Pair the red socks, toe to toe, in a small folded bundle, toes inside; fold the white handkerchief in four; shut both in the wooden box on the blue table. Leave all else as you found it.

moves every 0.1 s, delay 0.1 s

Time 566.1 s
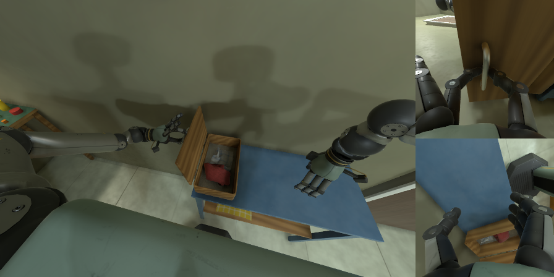C552 R595628304500600500447500415091t500445645i523554647m500554647r477554647e641536251 L477623351600498496502600499007t500513645i523397629m500489646r477398629e375570298

Lt500499500i500500499m500501500r500499500
Lt500498499i500501500m500502499
Lt500494498i500502502m500507497r500503502
Lt500500501i500498498m500498501r500501500
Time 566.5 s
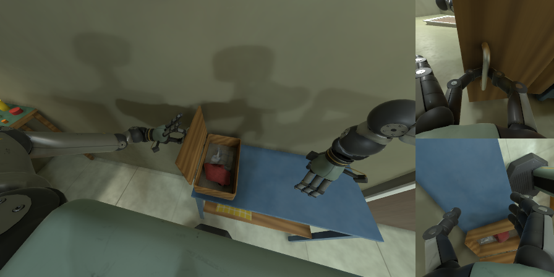C552 R595628304500600500447500415091t500445645i523554647m500554647r477554647e641536251 L477623351600498496502600499002t500512644i523401632m500492645r477398630e375570298

Lt500499500m500500501
Lt500497499i500499499m500505498r500498499
Lt500500501i500496496m500498501r500496496
Lt500501501i500496496
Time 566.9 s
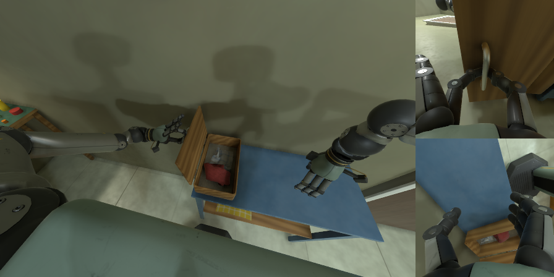C552 R595628304500600500447500415091t500445645i523554647m500554647r477554647e641536251 L477623351600498496502600499000t500510644i523401633m500495645r477402633e375570298

Li500496496m500496502r500496497
Li500497498
hold
R499500499 Li500496496
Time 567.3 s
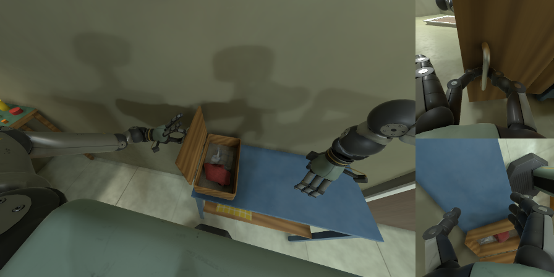C552 R595628304500600500447500415091t500445645i523554647m500554647r477554647e641536251 L477623351600498496502600499002t500511645i523400632m500491647r477397629e375570298

Li500498498
hold
R500499499
hold
L507497498501500504500
